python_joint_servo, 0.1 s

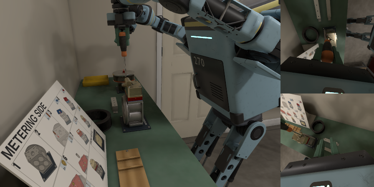R joints 145 73 -104 121 -81 65 18, 466 -282 1212, 54 35 -76, 54 -84 0, 20. L joints 134 -4 -94 63 -62 98 -42, 463 -70 1215, -2 0 -100, -94 34 2, 29. Torso joints 477. Base. Camera 556 735 1276, -19 -92 -35, -98 21 -3
right.servo_j([2.528, 1.269, -1.818, 2.114, -1.408, 1.132, 0.318])
right.gripper.move(0.020)
left.servo_j([2.345, -0.064, -1.635, 1.104, -1.080, 1.708, -0.729])
left.gripper.move(0.029)
torso.move(0.477)
base.move(0.000, 0.000, 0.000)

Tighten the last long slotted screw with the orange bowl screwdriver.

right.servo_j([2.527, 1.269, -1.818, 2.111, -1.406, 1.132, 0.316])
left.servo_j([2.339, -0.049, -1.624, 1.147, -1.105, 1.694, -0.808])
left.gripper.move(0.011)
